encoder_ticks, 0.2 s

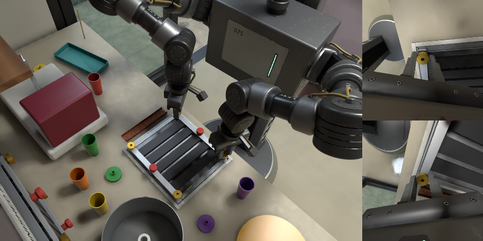R joints 119 14 -111 136 -61 10 -87, 362 -115 45, 0 0 -100, 90 43 0, 26. L joints 118 14 -111 129 -62 13 87, 391 107 46, -1 0 -100, 90 -43 -1, 25. Torso joints 628. Base. Camera 855 281 886, -46 -35 -82, -64 77 3
3405,2208,781,3591,1359,2165,1063,26,3390,2208,779,3512,1343,2196,3038,25,628,0,0,2048

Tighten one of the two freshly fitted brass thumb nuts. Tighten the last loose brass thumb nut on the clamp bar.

3408,2207,776,3592,1364,2165,1395,18,3393,2206,776,3516,1347,2190,2710,18,628,0,0,2048
